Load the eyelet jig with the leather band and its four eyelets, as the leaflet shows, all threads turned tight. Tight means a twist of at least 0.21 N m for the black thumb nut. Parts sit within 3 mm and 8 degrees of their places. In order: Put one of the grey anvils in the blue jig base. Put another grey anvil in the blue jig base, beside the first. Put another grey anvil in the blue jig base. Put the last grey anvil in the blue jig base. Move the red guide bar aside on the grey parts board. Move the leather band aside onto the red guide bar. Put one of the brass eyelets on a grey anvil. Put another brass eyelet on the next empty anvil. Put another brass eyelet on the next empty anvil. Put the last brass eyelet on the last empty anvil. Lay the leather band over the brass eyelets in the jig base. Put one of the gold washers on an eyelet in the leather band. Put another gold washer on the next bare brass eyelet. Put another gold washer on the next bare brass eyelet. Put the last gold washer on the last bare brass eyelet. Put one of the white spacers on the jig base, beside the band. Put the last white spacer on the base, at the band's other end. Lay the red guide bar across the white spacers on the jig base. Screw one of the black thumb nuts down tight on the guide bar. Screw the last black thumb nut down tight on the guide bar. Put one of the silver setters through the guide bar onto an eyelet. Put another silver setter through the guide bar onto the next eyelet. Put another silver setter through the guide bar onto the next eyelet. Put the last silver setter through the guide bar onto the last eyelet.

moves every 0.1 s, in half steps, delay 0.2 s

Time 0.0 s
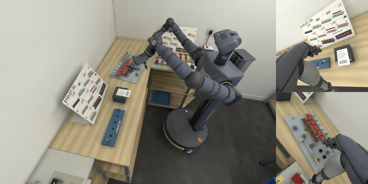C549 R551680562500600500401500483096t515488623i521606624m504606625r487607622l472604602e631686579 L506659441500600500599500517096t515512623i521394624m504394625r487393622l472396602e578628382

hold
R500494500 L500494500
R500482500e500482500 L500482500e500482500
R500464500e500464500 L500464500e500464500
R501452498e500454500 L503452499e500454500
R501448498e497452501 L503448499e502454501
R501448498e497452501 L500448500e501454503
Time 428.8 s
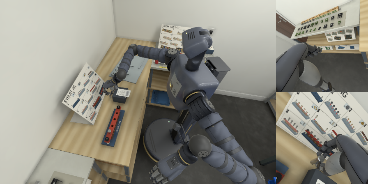C549 R451708415500600500400500507013t515532624i524560625m506561625r490543556l478542551e493660496 L531668284500600500591500542096t515512623i521394624m504394625r487393622l472396602e619662274

R517500389500492500500e468498401
R519498390500492500500e475500401
R519498392500492500500e482502401
R520498395e489500406
R520500405499496502500
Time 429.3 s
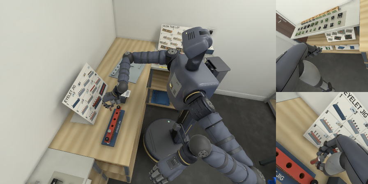C549 R455708385500600501400500500013t515532624i524560625m506561625r490543556l478542551e486661469 L531668284500600500591500542096t515512623i521394624m504394625r487393622l472396602e619662274

R519502419
R515502435
R512502450
R510502468
R504502486
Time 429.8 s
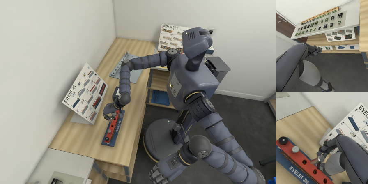C549 R459709368500600500400500499013t515532624i524560625m506561625r490543556l478542551e486662450 L531668284500600500591500542096t515512623i521394624m504394625r487393622l472396602e619662274

hold
hold
hold
hold
R500514500
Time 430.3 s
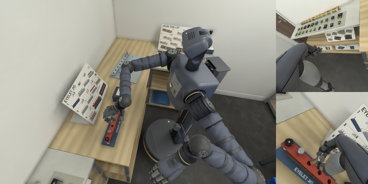C549 R460709366500600500400500499013t515532624i524560625m506561625r490543556l478542551e486662448 L531668284500600500591500542096t515512623i521394624m504394625r487393622l472396602e619662274

R499526502
R501528503
R501520503e501504503
R500512500
hold
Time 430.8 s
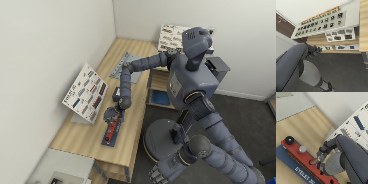C549 R460715366500600500400500499013t515532624i524560625m506561625r490543556l478542551e486665448 L531668284500600500591500542096t515512623i521394624m504394625r487393622l472396602e619662274

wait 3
R502498501
hold
R502498501
Rt502521493i497487496m500489495
hold
hold
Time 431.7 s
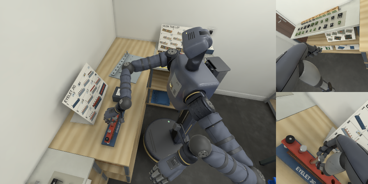C549 R460715366500600500400500499013t515532624i524560625m506561625r490543556l478542551e486665448 L531668284500600500591500542096t515512623i521394624m504394625r487393622l472396602e619662274

R499502502
R497504501
R497506501
R500506500
R502506501
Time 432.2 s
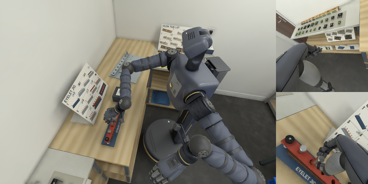C549 R459716366500600500400500499013t514532624i523559626m506561625r490543556l478542551e487665448 L531668284500600500591500542096t515512623i521394624m504394625r487393622l472396602e619662274

R502508501
R500510500
hold
hold
R501508503
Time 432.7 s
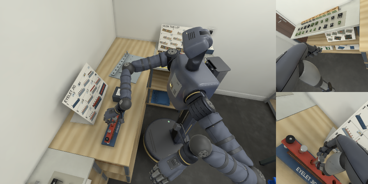C549 R459716366499600500400499499013t514532624i523559626m506561625r490543556l478542551e487665448 L531668284500600500591500542096t515512623i521394624m504394625r487393622l472396602e619662274

R501506503
R501496503
R501486503
R499478502
R500476500
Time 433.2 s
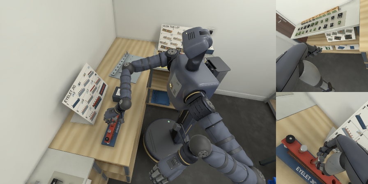C549 R460715366500600500400500499013t514531624i523559626m506561625r490543556l478542551e487665448 L531668284500600500591500542096t515512623i521394624m504394625r487393622l472396602e619662274

R502484501
hold
hold
hold
R498506499497500498500
R497514501494500498500
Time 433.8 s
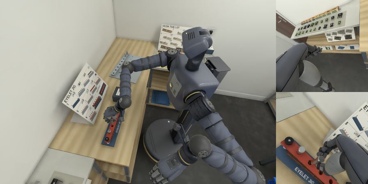C549 R460712366500600500400500499013t514531624i523559626m506561625r490543556l478542551e486664448 L531668284500600500591500542096t515512623i521394624m504394625r487393622l472396602e619662274

R497516501494500498500
R499512502496500499500
hold
hold
hold
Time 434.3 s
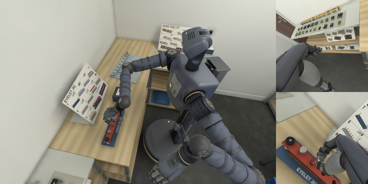C549 R459715366501600496400501499013t514531624i523559626m506561625r490543556l478542551e487666450 L531668284500600500591500542096t515512623i521394624m504394625r487393622l472396602e619662274

R500502500
hold
R502504501
R502506501
R500508500
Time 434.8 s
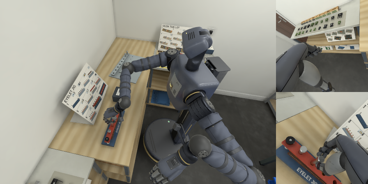C549 R459716366501600496400501499013t514531624i523559626m506561625r490543556l478542551e487666450 L531668284500600500591500542096t515512623i521394624m504394625r487393622l472396602e619662274

R500508500t503522492i498488495m500491496
hold
hold
hold
R500506500
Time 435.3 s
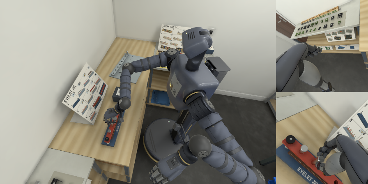C549 R459717366501600496400501499013t514532624i523559625m506561625r490543556l478542551e487667450 L531668284500600500591500542096t515512623i521394624m504394625r487393622l472396602e619662274

R500514500e500500500
R500518500
R500514500
R502510501
R502508501
R499506502
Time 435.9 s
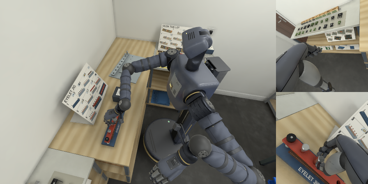C549 R459721366501600496400501499013t514532624i523559625m506561625r490543556l478542551e487668450 L531668284500600500591500542096t515512623i521394624m504394625r487393622l472396602e619662274

R499504502
R500502500
hold
hold
hold
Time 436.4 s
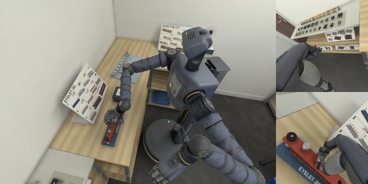C549 R459722366501600496400501499013t514532624i523559625m506561625r490543556l478542551e487669450 L531668284500600500591500542096t515512623i521394624m504394625r487393622l472396602e619662274

Rt501511497i499494498m500495498
Rt500499500i500499500m500499500
Rt500498500i500501500m500501500
Rt500498500i500503500m500503500
Rt500497500i500504500m500504500
Rt500493500i500510500m500509500r500499502l500499501
Rt501492500i500511500m500509500r500500504l501498505
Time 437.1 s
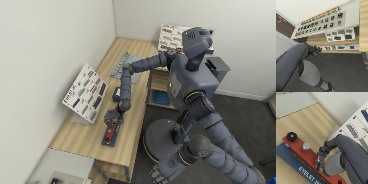C549 R459722366501600496400501499019t514529624i523561626m506563625r490543556l478542551e487669450 L531668284500600500591500542096t515512623i521394624m504394625r487393622l472396602e619662274

Rt501495500i500508500m500506500r500499504l500499503
Rl501498504
Rr500497504l501498503
Rr500498504l501499504
Rr500499505l500500502
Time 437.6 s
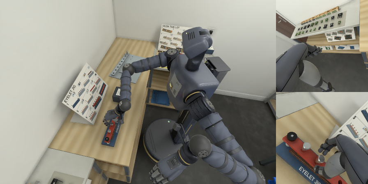C549 R459722366501600496400501499036t515521624i523572626m506572625r490541561l479539556e487669450 L531668284500600500591500542096t515512623i521394624m504394625r487393622l472396602e619662274

Rr500500502l500500502
Rr500500502
hold
R499496502
R499486504
R501474510
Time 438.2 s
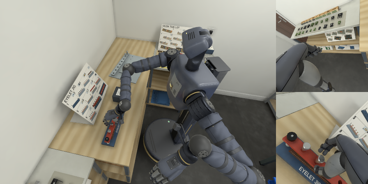C549 R459722366501600496400501499036t515521625i523572626m506572625r490540566l478539560e487669450 L531668284500600500591500542096t515512623i521394624m504394625r487393622l472396602e619662274

R502472526
R503484553
R505494578e496492577
R506498598500504500500e501492595
R505498607500506500500e508494599
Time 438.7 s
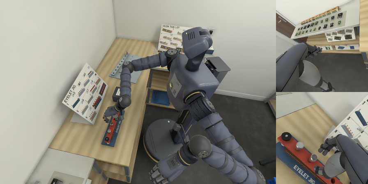C549 R460717374500600496400500499036t515521625i523572626m506572625r490540566l478539560e486667461 L531668284500600500591500542096t515512623i521394624m504394625r487393622l472396602e619662274

R506500610501508498500e516498602
R506500613501508498500e523496602
R506500613501510498500e530494602
R506502613501510498500e537490599
R506500613501510498500e543486597
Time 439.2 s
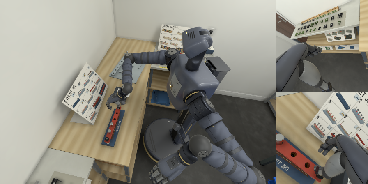C549 R461717406500600496400500506036t515521625i523572626m506572625r490540566l478539560e491665488 L531668284500600500591500542096t515512623i521394624m504394625r487393622l472396602e619662274

R508500614503510499500
R506500613503510499500
R506500613501510498500
R506500613501510498500
R506500613501510498500e577476579
